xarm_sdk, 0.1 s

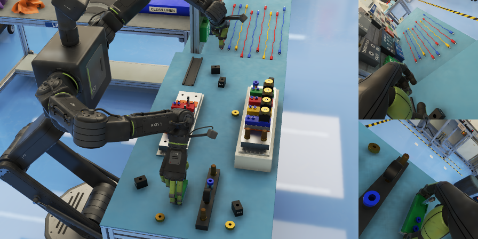R 476 -353 24, 1 0 -100, -3 -100 -1, 79, tips 15 1 124, 24 95 126, 6 95 125, -10 40 59, -21 40 53. L 508 388 131, 0 3 -100, -3 -100 -3, 24, tips 17 -20 106, 16 -74 107, 7 -44 74, -10 -40 66, -21 -39 60. Base. Camera 722 -1368 1122, -18 77 -62, 98 21 -3
right.set_servo_cartesian([475.7, -353.3, 24.2, -179.7, -0.4, -1.5])
right.set_gripper_position(696)
right.move_thumb(15.3, 1.2, 124.3)
right.move_index(23.7, 94.8, 125.8)
right.move_middle(6.3, 94.8, 125.2)
right.move_ring(-9.6, 40.3, 58.6)
right.move_little(-21.3, 40.4, 53.1)
left.set_servo_cartesian([508.3, 388.0, 130.9, -178.4, 0.0, -1.8])
left.set_gripper_position(215)
left.move_thumb(16.7, -19.7, 106.1)
left.move_index(16.4, -74.1, 107.3)
left.move_middle(6.6, -43.8, 74.2)
left.move_ring(-9.7, -40.3, 65.7)
left.move_little(-21.4, -39.3, 59.8)
base.move(0.0, 0.0, 0.0)

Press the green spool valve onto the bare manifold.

right.set_servo_cartesian([474.9, -344.9, 45.8, -179.7, -0.4, 0.6])
right.set_gripper_position(564)
right.move_thumb(16.3, 24.0, 124.3)
right.move_index(23.0, 84.2, 126.7)
right.move_middle(6.0, 82.3, 124.9)
right.move_ring(-9.6, 41.2, 56.9)
right.move_little(-21.2, 41.1, 51.7)
left.set_servo_cartesian([508.5, 387.7, 131.1, -178.5, 0.0, -1.8])
left.move_thumb(16.8, -19.7, 106.1)
left.move_index(16.3, -74.0, 107.3)
left.move_middle(6.6, -43.8, 73.7)
left.move_ring(-9.8, -40.3, 65.5)
left.move_little(-21.0, -39.4, 59.2)
